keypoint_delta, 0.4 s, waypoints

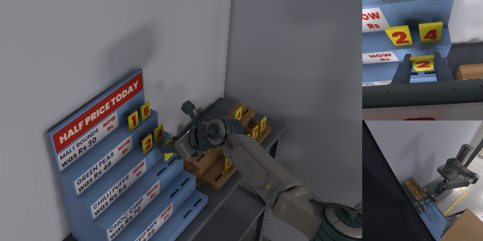R -31 894 939, -62 63 46, 60 0 80, 35. Camera 1121, 0 65 76, 100 0 0

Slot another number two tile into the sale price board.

R477502473520499528479499472
